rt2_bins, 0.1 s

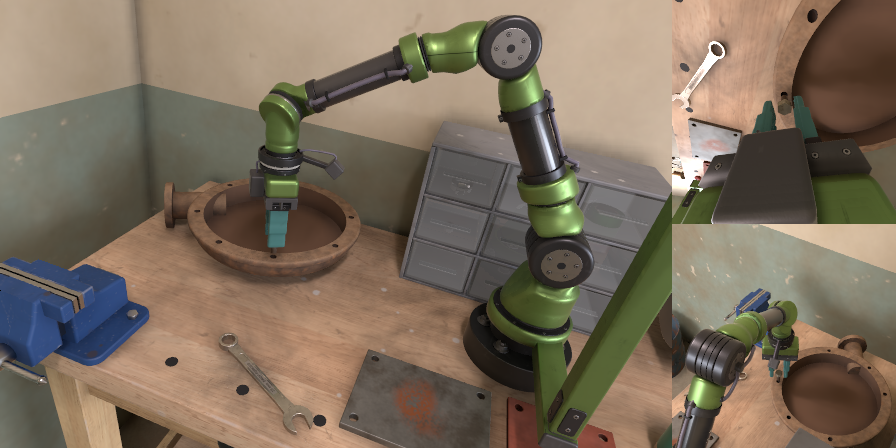R 439 59 136, 0 0 -100, 54 -84 0, 29. Camera 176 658 542, 22 -84 -50, -94 -33 13

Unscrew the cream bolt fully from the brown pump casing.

0 128 128 128 128 128 83 177
